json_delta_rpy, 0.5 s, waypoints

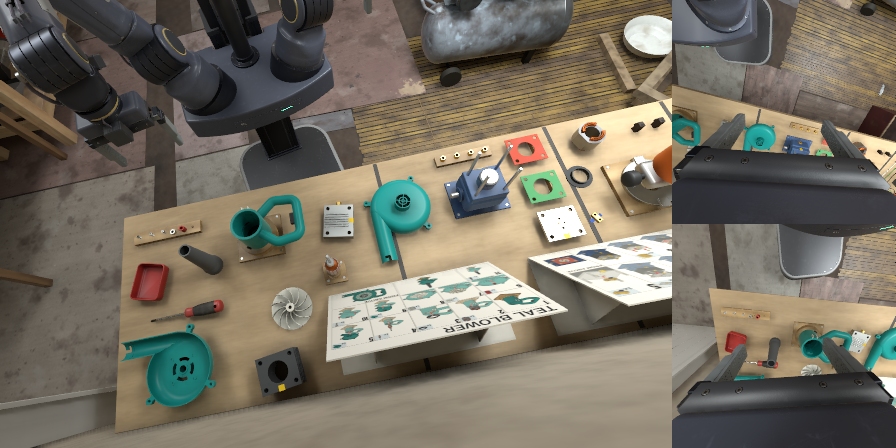R 382 -220 341, 1 -1 -100, 0 100 -1, 110. L 290 362 393, 0 1 -100, 0 100 1, 110. Base. Camera 894 48 888, -36 4 -93, 37 93 -10

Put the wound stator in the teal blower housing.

{"right": {"position": {"x": 0.4, "y": 0.0, "z": 0.8}, "rotation": {"roll": 0.1, "pitch": 0.0, "yaw": 0.1}}, "left": {"position": {"x": -0.3, "y": 32.7, "z": -18.8}, "rotation": {"roll": 0.2, "pitch": -0.1, "yaw": 1.0}, "grip": 0.64}}
